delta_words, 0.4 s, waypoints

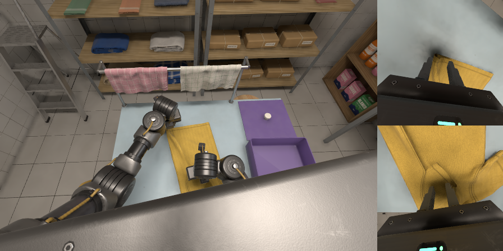R 44 739 188, -4 99 14, 97 0 24, 27. L -97 720 420, -5 98 21, 95 -2 31, 37. Base. Head -12 60. Camera 788, 0 87 50, 100 0 0

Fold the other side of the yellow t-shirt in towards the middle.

R left 3 up 15 away 5 tipaway 2 ccw 6 open 13 L right 13 down 2 away 1 tipnear 1 ccw 2 tipleft 1 B500500500 E499500
